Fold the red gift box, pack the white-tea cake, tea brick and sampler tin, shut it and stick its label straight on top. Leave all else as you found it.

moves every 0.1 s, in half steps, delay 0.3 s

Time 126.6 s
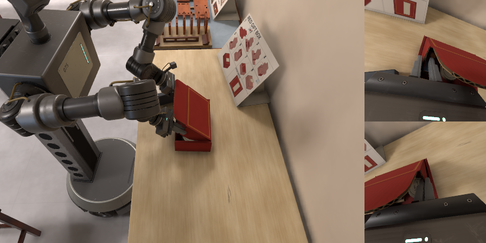C554 R503723393575566498491508401002e472630360 L504724447575567499505493400018e480626465

L467460539503500504500e482448504
L485470573503502510509e509458586
L517486579504504518500
L538496561507508523500
R502504502498500502500 L549498546508510527500
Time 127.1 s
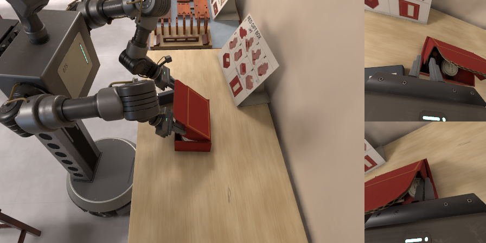C554 R503723393575566499491508401002e472630360 L498716455572569499505494400031e476615468

L560496528506510531517e493518672
L585496505503506540500e494534622
L603502482502502544519e504534544
L602506462500502542500e517528474
L587514438499502534518e526530422
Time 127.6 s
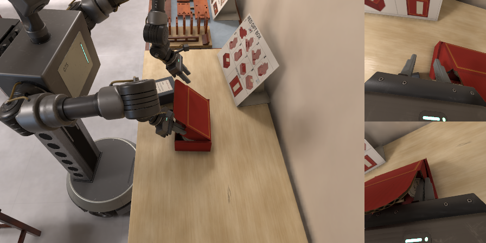C554 R503723393575567498491507401002e472630360 L513716465551586500499500400048e478617513

L567526412499500524500
L552538394500500516518
L545544387502500514500
L538554394502500512506
L524574406
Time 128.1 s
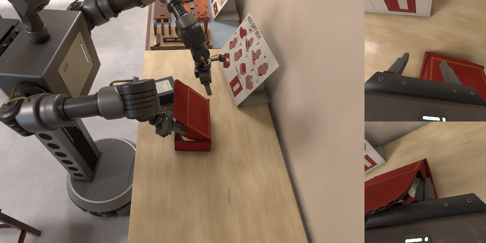C554 R503723393575567498491507401002e472630360 L535721448523597499499499400094e484628492

L507584428500500502500
L492584453e493578444
L486568474e497566476
L487548492e500542498
L490528497e501520504
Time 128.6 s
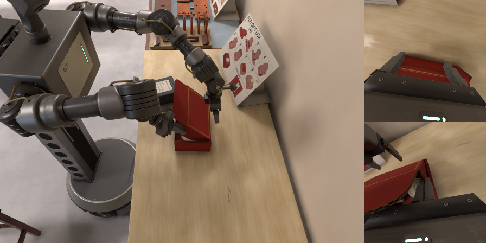C554 R503723393575567498491507401002e472630360 L540739426516599499499499400100e483649464

L494512499
hold
hold
R500500500500500500500
hold
